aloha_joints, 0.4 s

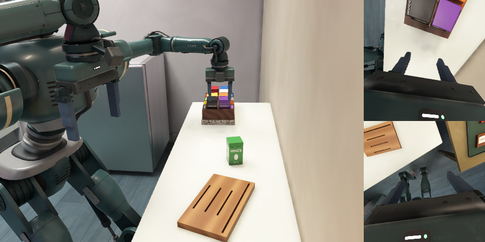R joints 130 50 -103 114 -59 97 -117, 366 -199 331, 0 0 -100, 0 -100 0, 110. L joints 120 94 -119 100 -92 92 -60, 350 527 146, -1 1 -100, 92 39 0, 67. Torso joints 314. Base. Camera 775 -619 557, -43 82 -39, 89 45 -5
[2.094, 1.641, -2.078, 1.746, -1.611, 1.600, -1.054, 0.61, 2.272, 0.877, -1.790, 1.992, -1.036, 1.692, -2.043, 1.00, 0.314, 0.000, 0.000, 0.000]

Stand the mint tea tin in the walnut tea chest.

[1.989, 1.370, -2.076, 1.805, -1.519, 1.465, -0.697, 0.61, 2.272, 0.878, -1.790, 1.992, -1.036, 1.692, -2.043, 1.00, 0.314, 0.000, 0.000, 0.000]
